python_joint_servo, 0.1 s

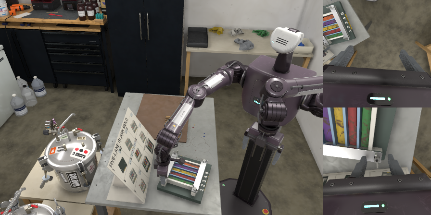R joints 87 12 -108 28 -79 15 164, 655 -237 85, -1 1 -100, 84 55 0, 49. L joints 147 14 -131 84 -77 56 146, 512 123 404, 0 0 -100, 0 100 0, 110. Torso joints 937. Base. Camera 1259 276 1162, -59 -51 -62, -65 76 -1
right.servo_j([1.525, 0.214, -1.881, 0.483, -1.377, 0.268, 2.863])
right.gripper.move(0.049)
left.servo_j([2.559, 0.243, -2.287, 1.465, -1.347, 0.972, 2.543])
left.gripper.move(0.110)
torso.move(0.937)
base.move(0.000, 0.000, 0.000)

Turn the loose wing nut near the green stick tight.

right.servo_j([1.544, 0.227, -1.937, 0.528, -1.352, 0.313, 2.597])
